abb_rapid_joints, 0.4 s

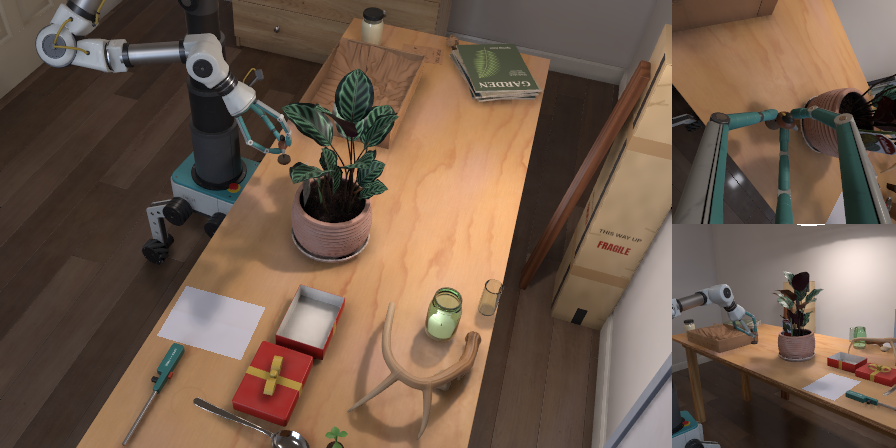R joints -32 38 -1 135 24 -57 81, 420 -305 145, 61 18 -77, 52 -82 22, 22, tips 0 -17 199, 15 9 199, -15 9 199. Torso joints 501. Base. Camera 1065 -1511 1270, -26 65 -72, 91 41 4
MoveAbsJ [-31.6,37.7,-0.7,135.0,23.8,-56.9,81.2], vmax, fine, tool0;
g_MoveTo 21.7;
Set_thumb [0.0,-16.8,198.6];
Set_index [15.2,8.9,198.9];
Set_middle [-14.9,9.0,198.8];
Set_torso [501.5];
Set_base [0.0,0.0,0.0];

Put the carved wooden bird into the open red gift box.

MoveAbsJ [-32.0,38.1,0.0,134.5,24.9,-56.1,80.8], vmax, fine, tool0;
g_MoveTo 6.5;
Set_thumb [0.0,-14.7,198.6];
Set_index [9.2,6.1,197.0];
Set_middle [-9.7,7.6,197.7];
Set_base [2.9,-19.3,0.0];
